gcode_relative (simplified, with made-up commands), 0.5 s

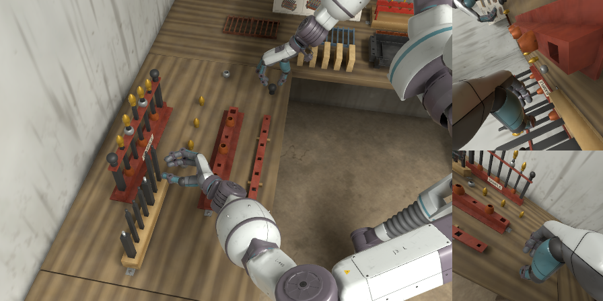R 369 -635 94, 0 1 -100, 94 -33 0, 34, tips 21 31 153, 33 85 155, 9 85 155. L 788 -260 111, 92 -33 -19, 34 94 0, 34, tips 22 -31 153, 33 -84 155, 9 -85 155. Camera 724 554 1172, -9 -63 -77, -99 15 0

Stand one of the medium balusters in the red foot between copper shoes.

T1 G91 G1 X0.0 Y0.0 Z0.0 A0.0 B0.0 C0.0 S33.9
T2 G91 G1 X29.3 Y-9.6 Z-0.9 A0.1 B0.0 C0.4 S33.9
